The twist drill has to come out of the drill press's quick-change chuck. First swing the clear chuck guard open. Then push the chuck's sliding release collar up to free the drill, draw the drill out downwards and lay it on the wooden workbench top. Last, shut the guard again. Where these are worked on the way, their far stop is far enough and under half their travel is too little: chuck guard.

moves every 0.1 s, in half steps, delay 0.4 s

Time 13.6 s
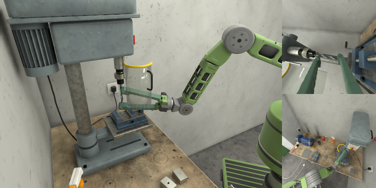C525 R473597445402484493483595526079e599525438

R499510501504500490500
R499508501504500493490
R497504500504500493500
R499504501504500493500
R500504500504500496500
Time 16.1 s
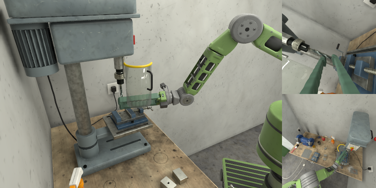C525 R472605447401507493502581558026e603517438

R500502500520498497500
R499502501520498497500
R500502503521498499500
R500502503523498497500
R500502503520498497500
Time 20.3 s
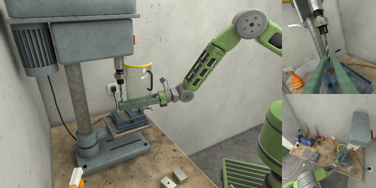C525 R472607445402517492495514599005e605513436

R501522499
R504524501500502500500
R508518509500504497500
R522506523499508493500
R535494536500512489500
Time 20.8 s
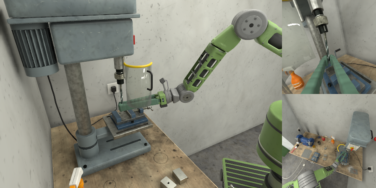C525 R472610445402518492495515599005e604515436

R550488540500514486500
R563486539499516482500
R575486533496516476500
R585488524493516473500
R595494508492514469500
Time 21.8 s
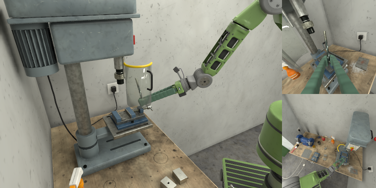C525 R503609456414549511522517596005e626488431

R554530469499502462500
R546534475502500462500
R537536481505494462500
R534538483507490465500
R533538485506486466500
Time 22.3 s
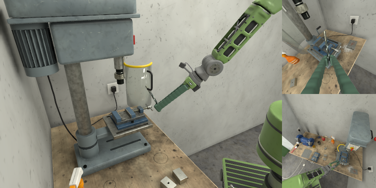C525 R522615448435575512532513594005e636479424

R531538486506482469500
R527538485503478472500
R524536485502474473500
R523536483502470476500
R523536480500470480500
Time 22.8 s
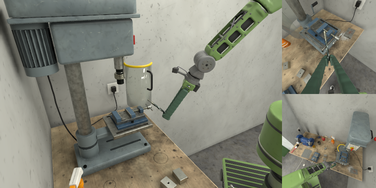C525 R532625444462592512524498597005e631482422

R520534478497470483500
R517534478495468483500
R516536476495468483500
R514538472496468484500
R515542466497468483500
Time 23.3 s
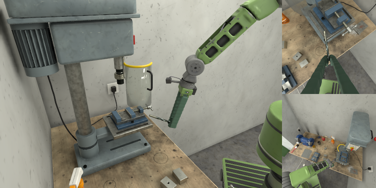C525 R538635438480598504496495600005e624488423

R516546462497468480500
R515552458499472479500
R516554454502478476500
R517556455507484473500
R517554461513490473500
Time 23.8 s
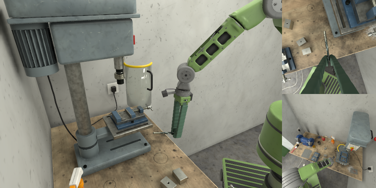C525 R543646430497600497465502594005e614497422

R514548469517498478500
R512542477517502483500
R510540485514502489500
R506540492509502494500
R501538496
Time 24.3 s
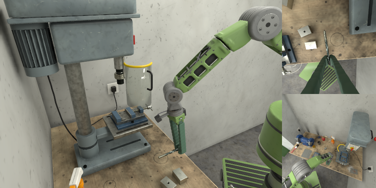C525 R547661419522597507455504589005e600515412

R500532500500500500500
R500518500
hold
hold
hold
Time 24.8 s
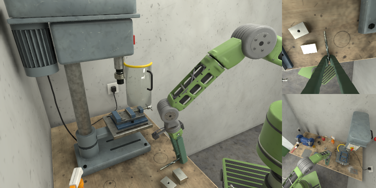C525 R548671417528595514456500590005e595526408

R499500501500500500516
hold
hold
hold
hold
hold
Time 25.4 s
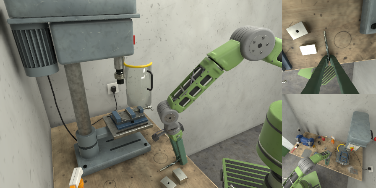C525 R548672417528595514456500590005e594526408

R500494500
R496468499501504504500
R490438498503506509500
R482416498503512517500
R473406498501518524500
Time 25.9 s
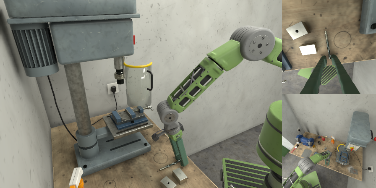C525 R548672417528595513456500590022e595526408

R472404500500520528500
R473406501500520531500
R472406500500520531500
R473406498501520530500
R472404500501520530500
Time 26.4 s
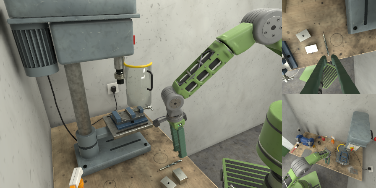C525 R543652416514598513466493594022e606505408

R470402498501520530500
R470400498500520528500
R470400498500522528500
R469400500500520531500
R470402501500520531503
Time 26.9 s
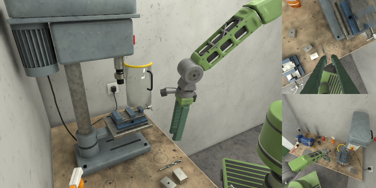C525 R536626416487598513488486598022e626485408

R472404503497518531500
R470404501497518531500
R472402503495518532500
R470402501495516532500
R472404503497516531500
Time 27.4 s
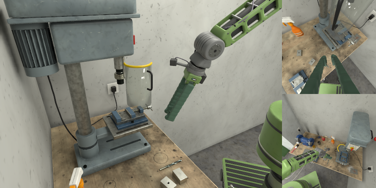C525 R527598416462591517512487598022e644474408

R472412503498518527500
R467436504498514521500
R463466508498508513500
R460492514
R464502515
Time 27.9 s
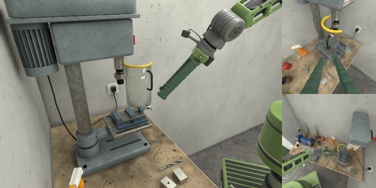C525 R520574417441578521528496596025e656469408

R480504508
R494502503
hold
hold
R500500500500500500475
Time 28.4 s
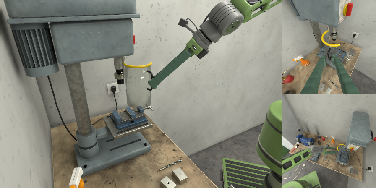C525 R510566419436573524535500594025e653470408

hold
hold
hold
hold
hold
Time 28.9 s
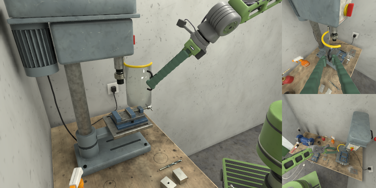C525 R510566420435572524535500594025e653470408

hold
hold
hold
hold
R501500504500498500500
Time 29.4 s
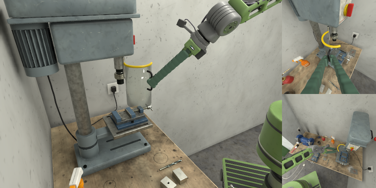C525 R510566420435572524535500594007e653470408

R510500524500490500500
R518500544500482500500
R516500554500480500500
R511500551500482500500
R505502545500484500500
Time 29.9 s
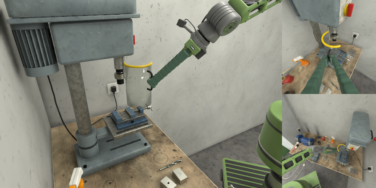C525 R511566421435572522532500595006e654469409

R504502544500484500500
R499502548501482499500
R497502548501482499500
R492502547501482501500
R488502551501480501500
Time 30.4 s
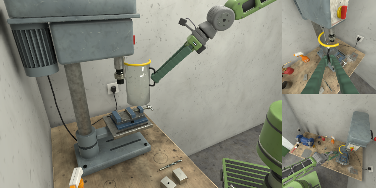C525 R514566434431572509514501599006e659468415

R477502565501474499500
R464502575500468500500
R448502576500464503500
R437500567501466501500
R429500556503466500500
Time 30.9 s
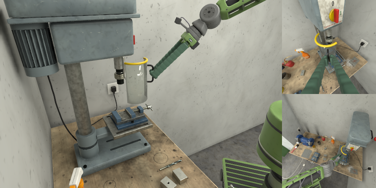C525 R512566448431572495493500600007e653471424

R423500544501468501500
R428500532500474503500
R439500521503478503500
R453500509503484503500
R462500507500488503500
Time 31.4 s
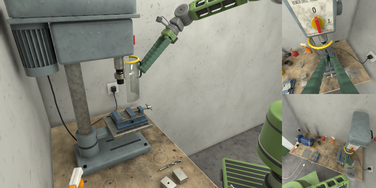C525 R495566466437572471459501591007e630489444

R470500504500492503500
R477500503501494501500
R487500501
hold
hold
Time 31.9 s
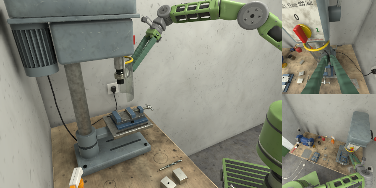C525 R483566469442572461444500583006e615509454

R496500501500502500515
hold
hold
hold
hold
hold
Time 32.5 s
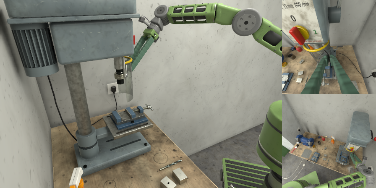C525 R482566469443572460443500582007e613513455

R506498503500500500505
R527490519
R549478533500500500527
R562458540
R563448542500500500539
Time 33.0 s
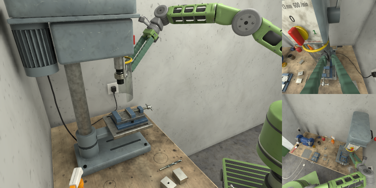C525 R481566469443572461443500582022e613513454

R556444537
R546448530
R525470517
R507492504
hold
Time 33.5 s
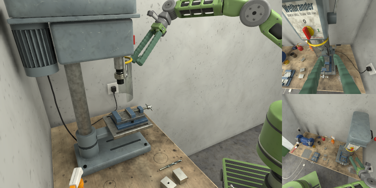C525 R495556478442572461444499583052e624501457

hold
hold
hold
hold
hold
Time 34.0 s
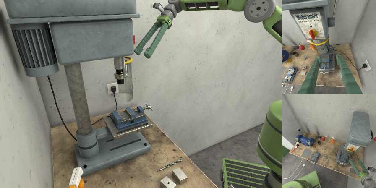C525 R500551482443572461443500582070e626500458

hold
hold
hold
hold
hold
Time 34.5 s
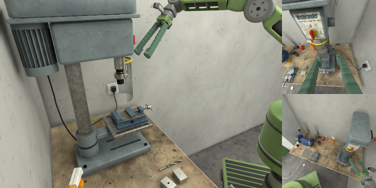C525 R500551482443572461443500582070e625500458

hold
hold
hold
hold
hold
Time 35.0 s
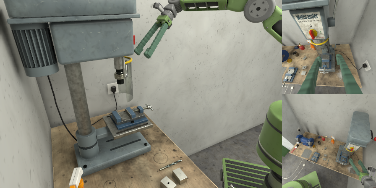C525 R500551482443572461443500582070e625500458

done
